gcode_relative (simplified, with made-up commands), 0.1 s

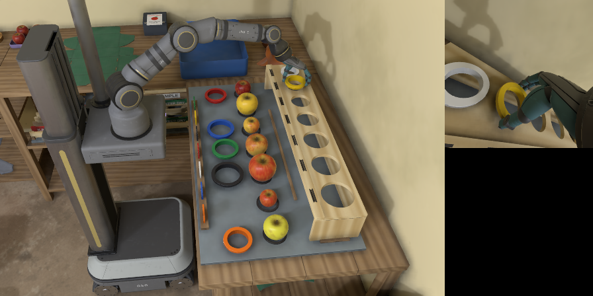R 678 123 145, 2 -1 -100, 94 -34 3, 72, tips 13 -4 104, 18 81 106, 4 81 105. Base. Camera 281 -1105 1028, 7 71 -70, 100 -10 0

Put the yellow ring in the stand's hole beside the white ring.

G91 G1 X0.0 Y0.1 Z-1.7 A0.0 B0.0 C0.0 S57.2
